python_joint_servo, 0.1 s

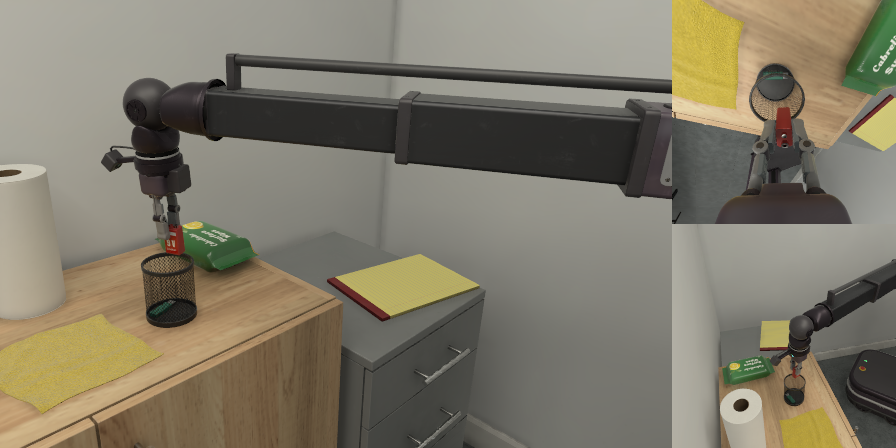R joints -73 238 238 -5 -90 4, 351 907 276, 9 -4 -100, 93 -36 10, 17. Torso joints 650. Camera -459 676 601, 93 -4 -36, -3 -100 3
arm.servo_j([-1.270, 0.238, 0.238, -0.095, -1.578, 0.067])
arm.gripper.move(0.017)
torso.move(0.650)

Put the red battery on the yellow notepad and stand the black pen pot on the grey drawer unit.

arm.servo_j([-1.251, 0.234, 0.234, -0.102, -1.549, 0.064])
arm.gripper.move(0.010)
